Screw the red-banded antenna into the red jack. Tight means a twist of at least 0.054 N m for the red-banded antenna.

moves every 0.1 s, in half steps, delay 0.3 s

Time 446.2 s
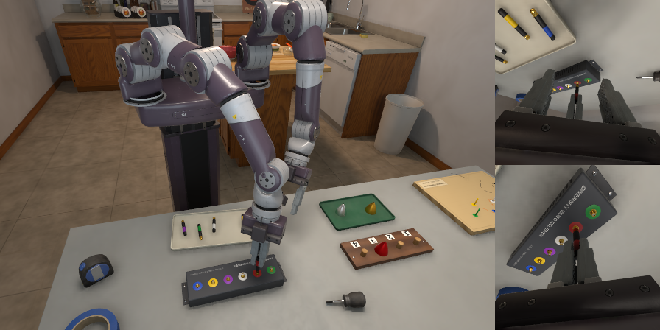C535 R511651361489596476592501460008e481548412 L530642400473583452585496447064e538526446

R500500504500536496500
R500500504500534496500
R500500504501522498500
hold
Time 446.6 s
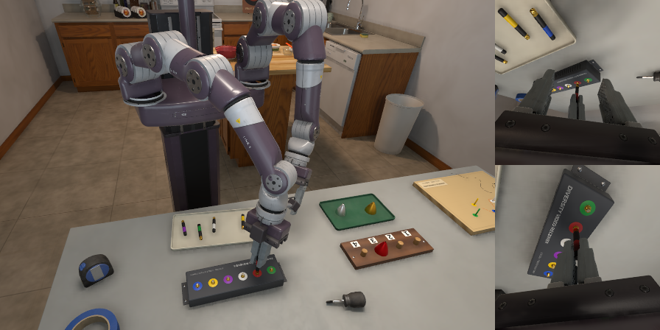C535 R511651361482596480577501436008e482552412 L530642400473583452585496447064e538526446

hold
R500500504501500498512
hold
hold
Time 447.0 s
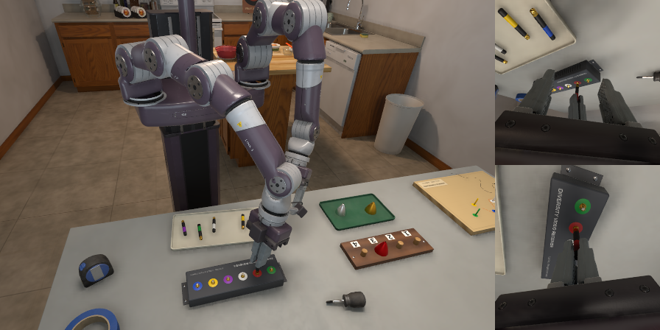C535 R511651361479596483565500424008e483555411 L530642400473583452585496447064e538526446

hold
R497500501502500496500
R497510501508500489500
R499520502518500480500
